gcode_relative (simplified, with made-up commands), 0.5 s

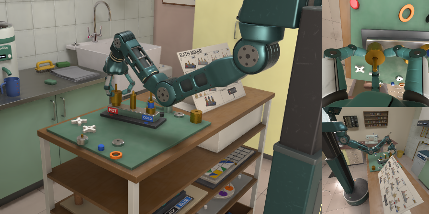R 658 41 102, 1 -1 -100, -99 17 -1, 44, tips 0 -32 137, 26 15 137, -24 14 137. Base. Camera -417 900 568, 65 -68 -35, -71 -70 4

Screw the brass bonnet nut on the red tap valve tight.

G91 G1 X-0.3 Y0.1 Z-0.2 A0.5 B0.1 C-49.3 S26.3
M100 (thumb) 0.0 11.1 -4.3
M100 (index) -11.1 -6.7 -6.4
M100 (middle) 11.4 -6.8 -6.4
